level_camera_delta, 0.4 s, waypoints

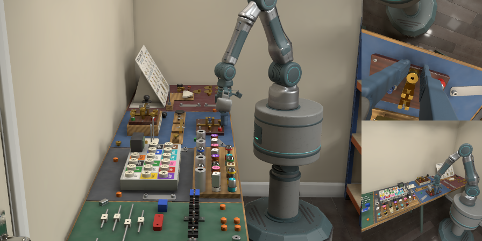R 198 826 2416, 0 100 0, -2 0 -100, 27. Base. Camera 1626, 0 32 95, 100 1 0

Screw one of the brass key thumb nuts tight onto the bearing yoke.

R474499502500500500499 B500501501
